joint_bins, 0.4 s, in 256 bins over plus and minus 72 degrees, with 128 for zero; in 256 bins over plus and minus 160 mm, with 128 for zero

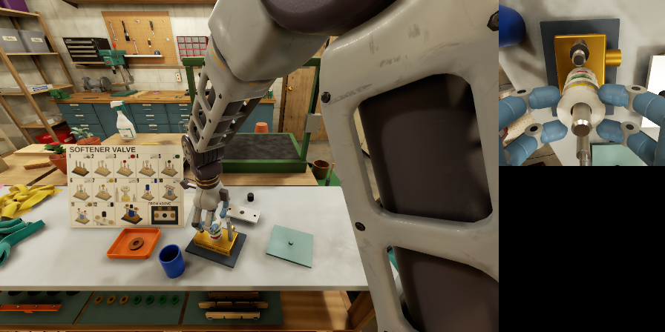R joints -37 23 114 0 43 56, 661 297 114, 0 1 -100, 94 -33 0, 32, tips 18 -26 130, 18 22 131, -18 21 130, -18 -22 131. Torso joints 439. Camera 288 190 551, 84 0 -54, 0 -100 0

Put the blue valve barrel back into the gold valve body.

128 123 125 128 136 128 89 128 126 128 128 133 128 128 133 128 128 124 128 128
